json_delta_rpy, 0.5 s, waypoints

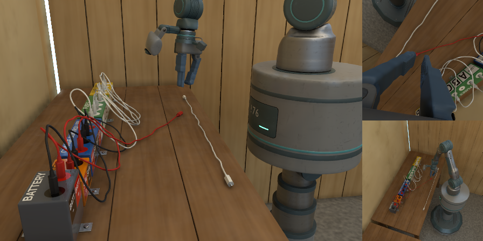R 314 -262 909, 12 8 -99, 97 21 14, 17. Base. Camera 670 762 1160, -31 -89 -34, -95 33 0

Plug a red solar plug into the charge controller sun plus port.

{"arm": {"position": {"x": -33.2, "y": -62.3, "z": -41.7}, "rotation": {"roll": 6.1, "pitch": -7.4, "yaw": -32.7}}, "base": {"forward": 0.0, "left": -0.1, "turn_left": 0.0}}
